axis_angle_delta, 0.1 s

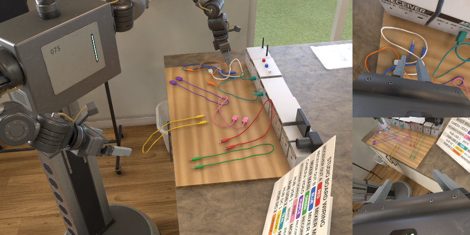R 432 -145 357, 4 75 -66, 100 -6 0, 110. L 199 784 94, 17 17 -97, 71 -71 0, 28. Base. Camera 1078 -603 1028, -52 59 -62, 77 63 -6

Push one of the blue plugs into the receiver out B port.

right position: 0.0 0.0 0.0
left position: 0.7 0.7 -0.5; rotation: 0.02 0.04 -1.00 0.2
base: 0.0 0.0 0.0
